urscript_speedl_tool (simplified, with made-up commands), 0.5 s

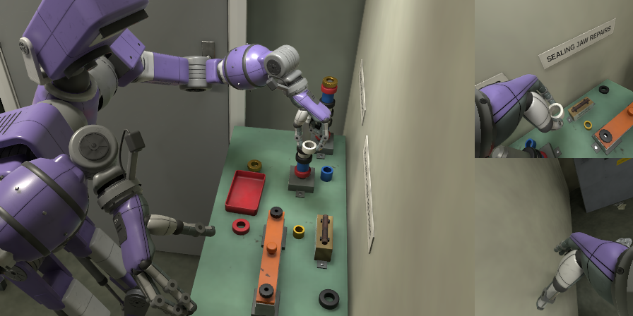R -55 594 460, 85 52 -5, -21 25 -95, 96, tips 15 -12 123, 21 106 124, 4 106 125, -13 107 122. L 186 828 1028, -9 96 -27, -94 0 34, 18, tips 15 -24 124, 15 -69 125, 6 -45 63, -10 -43 56. Base. Camera 1852, 0 65 76, 100 0 0

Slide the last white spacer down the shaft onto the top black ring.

right: speedl(in_tool([0.000, 0.000, 0.000, 0.00, 0.00, 0.00]), a=5)
right: rq_move(0)
right: set_thumb([0.000, 0.000, 0.000])
right: set_index([0.000, 0.000, 0.000])
right: set_middle([0.000, 0.000, 0.000])
right: set_ring([0.000, 0.000, 0.000])
left: speedl(in_tool([-0.159, 0.045, -0.117, 0.16, 0.01, -0.57]), a=5)
left: rq_move(247)
left: set_thumb([0.000, 0.000, 0.000])
left: set_index([0.000, 0.000, 0.000])
left: set_middle([0.000, 0.000, 0.000])
left: set_ring([0.000, 0.000, 0.000])
set_base([0.000, 0.000, 0.000])
